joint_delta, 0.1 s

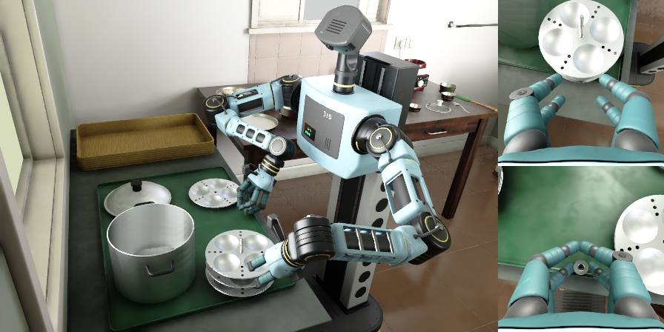R joints 76 22 -101 132 -143 99 18, 362 -14 41, 57 2 -82, 5 -100 1, 0, tips 19 -8 127, 19 4 126, -19 15 130, -19 -16 130. L joints 38 61 -19 87 -80 100 -160, 480 337 130, 4 -58 -82, -100 -7 1, 50, tips 19 33 131, 19 -33 131, -19 -33 132, -19 33 131. Torso joints 588. Base. Camera 848 902 767, -41 -77 -49, -89 45 4

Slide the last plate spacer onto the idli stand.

R542478523474548464450500t500503499i500495498m500482493r500517493 Lt500500500i500499499m500500500r500500500 B500500500
